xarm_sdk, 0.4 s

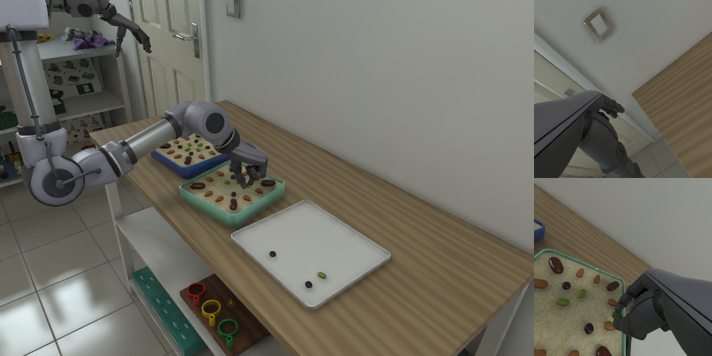R 429 -330 81, 0 0 -100, 99 -12 0, 0, tips 15 35 124, 21 56 126, 5 43 71, -11 41 63, -27 38 57. L 454 444 251, 0 0 -100, -100 0 0, 96, tips 15 12 123, 26 -105 124, 5 -106 125, -16 -106 122, -40 -102 103. Base. Camera -62 -1054 613, 52 69 -51, 80 -60 1
right.set_servo_cartesian([428.6, -329.9, 81.2, 179.9, 0.2, 83.2])
right.set_gripper_position(0)
right.move_thumb(15.0, 35.2, 124.4)
right.move_index(21.2, 55.8, 125.7)
right.move_middle(5.0, 43.4, 71.0)
right.move_ring(-11.4, 40.9, 63.0)
right.move_little(-27.1, 37.6, 56.7)
left.set_servo_cartesian([453.5, 443.6, 250.7, 180.0, 0.1, -90.1])
left.set_gripper_position(850)
left.move_thumb(15.0, 12.0, 123.1)
left.move_index(25.9, -105.4, 124.4)
left.move_middle(5.0, -106.2, 125.3)
left.move_ring(-16.1, -106.3, 121.7)
left.move_little(-39.7, -102.0, 103.2)
base.move(0.0, 0.0, 0.0)

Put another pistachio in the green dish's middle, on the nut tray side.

right.set_servo_cartesian([431.8, -286.6, 71.2, 180.0, 0.2, 83.3])
right.move_thumb(15.3, 37.0, 124.1)
right.move_index(21.1, 53.3, 124.9)
right.move_middle(5.0, 43.4, 70.9)
right.move_ring(-11.3, 40.4, 63.4)
right.move_little(-27.0, 37.6, 57.1)
left.set_servo_cartesian([453.9, 443.0, 250.7, 180.0, 0.0, -90.1])
